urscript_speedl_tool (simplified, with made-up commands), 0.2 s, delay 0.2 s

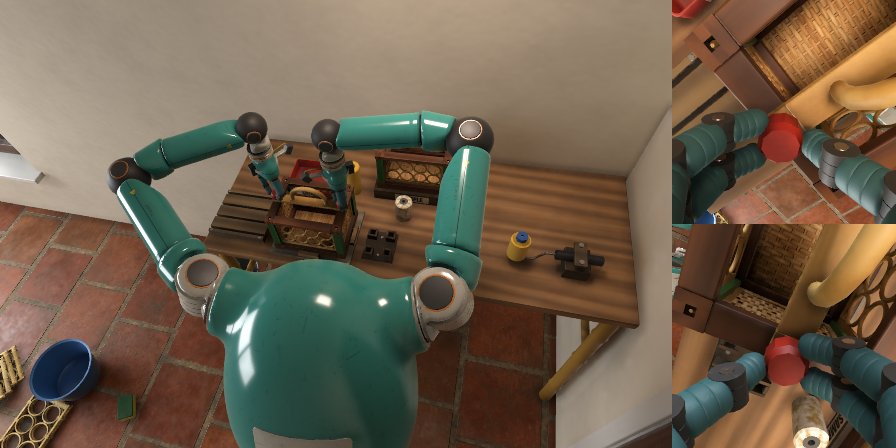R -106 930 733, 1 100 1, -20 0 98, 18, tips 0 -19 146, 12 17 146, -12 17 147. L -284 931 782, 0 100 0, 56 0 -83, 19, tips 0 18 145, 12 -17 146, -12 -18 146. Base. Camera 1106, -10 81 58, 99 13 0

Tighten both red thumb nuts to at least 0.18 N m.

right: speedl(in_tool([0.005, 0.002, -0.005, -0.01, -0.01, 2.15]), a=5)
right: rq_move(248)
right: set_thumb([0.000, 0.000, 0.000])
right: set_index([0.000, 0.000, 0.000])
right: set_middle([0.000, 0.000, 0.000])
left: speedl(in_tool([-0.003, -0.001, 0.000, 0.00, 0.01, 2.21]), a=5)
left: rq_move(247)
left: set_thumb([0.000, 0.000, 0.000])
left: set_index([0.000, 0.000, 0.000])
left: set_middle([0.000, 0.000, 0.000])
set_base([0.000, 0.000, 0.00])
